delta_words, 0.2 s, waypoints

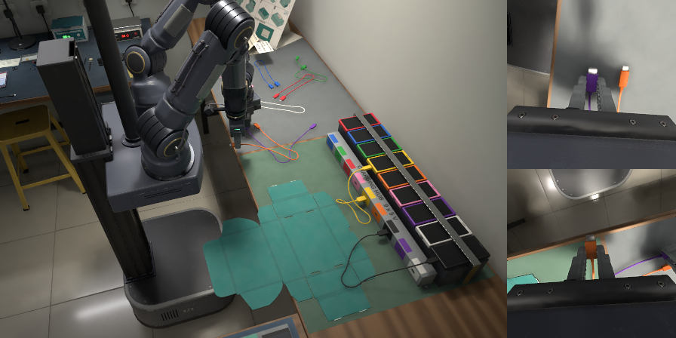R -70 921 1041, -1 100 0, -11 0 99, 15. L -46 967 1195, 0 100 0, 89 0 45, 15. Base. Camera 998, -1 71 70, 100 2 0

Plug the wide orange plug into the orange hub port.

R right 0 close 15 L left 7 down 16 near 2 ccw 3 close 15 B500500500
